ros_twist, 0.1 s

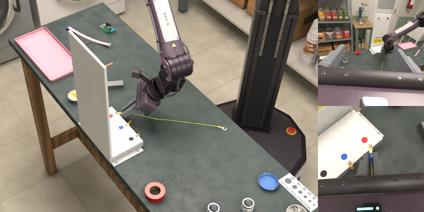R 477 -470 33, 9 -66 -74, -99 -13 0, 9. L 490 108 432, 33 -93 -16, -94 -34 4, 110. Camera 1581 -220 1242, -69 -9 -72, -16 99 2

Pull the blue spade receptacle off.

right_twist: {linear: {x: 0.009, y: 0.013, z: 0.002}, angular: {x: 0.00, y: 0.02, z: 0.43}}
right_gripper: {position: 0.000}
left_twist: {linear: {x: -0.005, y: 0.014, z: 0.000}, angular: {x: 0.00, y: 0.00, z: 0.00}}
left_gripper: {position: 0.110}
